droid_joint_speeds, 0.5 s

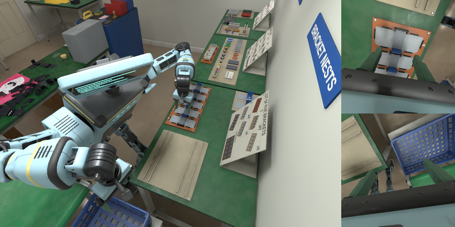R joints 7 135 39 102 130 -88 35, 455 -316 311, 1 0 -100, 1 -100 0, 110. L joints 150 69 -111 137 -78 88 -14, 357 286 138, 1 0 -100, -99 -17 -1, 70. Torso joints 363. Base. Camera 729 -397 923, -39 56 -73, 84 54 -3

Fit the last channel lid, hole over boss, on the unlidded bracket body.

[0.00, 0.00, 0.00, 0.00, 0.00, 0.00, 0.00, 0.00, -0.03, 0.00, 0.22, -0.05, 0.14, 0.15, -0.01, 0.36, -0.001, 0.000, 0.000, 0.000]
